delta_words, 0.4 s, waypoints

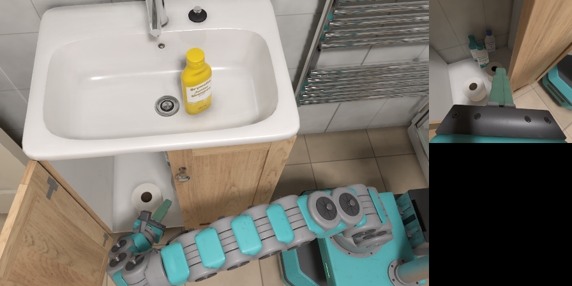R -136 1098 366, 32 52 79, 91 5 -41, 0. Camera 1420, 1 89 47, 100 -1 0

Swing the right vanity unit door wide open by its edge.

R right 10 down 30 away 40 cw 7 tipright 2 open 1
